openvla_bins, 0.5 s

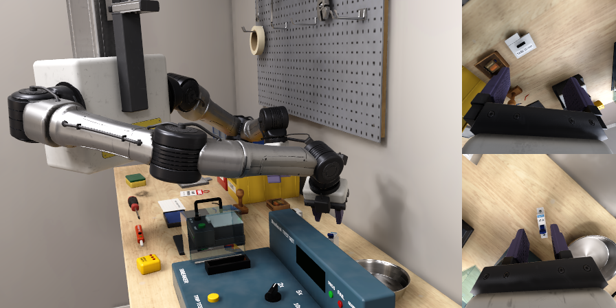R 238 146 1108, 23 74 63, 91 6 -41, 40. L 147 66 1382, 11 99 9, -39 12 -91, 94. Base. Camera 537, -5 -97 -23

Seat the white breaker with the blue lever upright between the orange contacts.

129 132 129 129 128 127 109 128 128 128 128 128 128 255 128 128 128
